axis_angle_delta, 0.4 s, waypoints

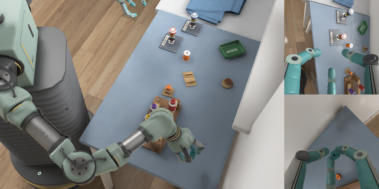R 666 -402 113, 54 -15 -83, -79 22 -57, 17, tips 0 -15 145, 17 8 146, -15 6 146. L 520 248 229, 55 1 -84, 84 -1 55, 54, tips 0 35 147, 30 -17 147, -30 -18 147. Camera 431 -798 1184, 6 53 -85, 99 -11 0

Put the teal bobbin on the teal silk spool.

right position: -7.2 8.2 5.0; rotation: 0.04 0.35 0.93 1.4; gripper: 0.2; thumb: 0.0 -0.1 0.0; index: -0.5 -0.1 -0.2; middle: 0.5 -0.1 -0.2
left position: 0.0 0.1 0.0; rotation: -0.58 0.12 0.81 0.1; gripper: 5.4; thumb: 0.0 0.0 0.0; index: 0.0 0.0 0.0; middle: 0.0 0.0 0.0
